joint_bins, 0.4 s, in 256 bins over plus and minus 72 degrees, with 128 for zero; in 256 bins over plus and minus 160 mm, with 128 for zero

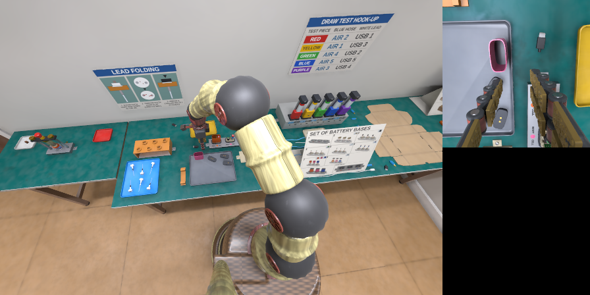R joints -31 24 31 86 0 39 112, 549 306 117, 1 0 -100, 99 15 1, 40. Torso joints 255. Base. Camera 45 197 930, 51 0 -86, 1 -100 0

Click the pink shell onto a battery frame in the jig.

122 128 130 130 129 124 132 78 128 128 128 128
